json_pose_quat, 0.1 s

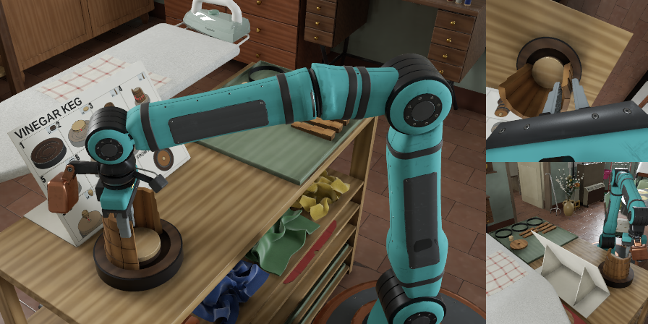R 528 456 149, 0 0 -100, -56 83 0, 21. Camera -172 965 938, 49 -63 -60, -79 -62 0
{"arm": {"position": [0.528, 0.456, 0.149], "rotation": [0.002, 0.294, -0.956, 0.001], "gripper": 0.021}}

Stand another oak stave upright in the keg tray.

{"arm": {"position": [0.529, 0.455, 0.167], "rotation": [0.002, 0.294, -0.956, 0.000]}}
